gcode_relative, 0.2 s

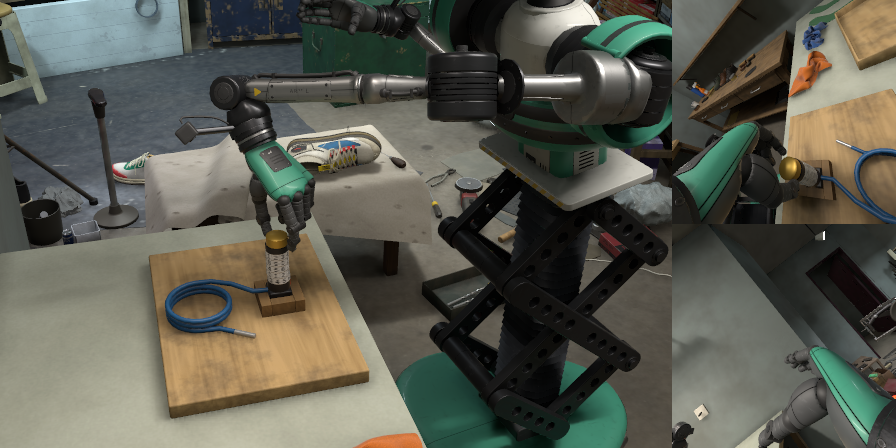R 267 -433 1093, 77 63 0, 59 -72 36, 96, tips 15 -12 123, 21 106 124, 4 106 125, -13 107 122, -28 104 102. L 581 104 947, -2 0 -100, 33 -94 -1, 24, tips 15 -20 124, 15 -75 125, 6 -43 74, -10 -40 66, -21 -39 59. Base. Camera 920 1068 1583, -35 -78 -52, -91 41 0

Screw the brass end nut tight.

T2 G91 G1 X0.7 Y-0.9 Z1.6 A0.2 B-0.2 C3.2 S24.3
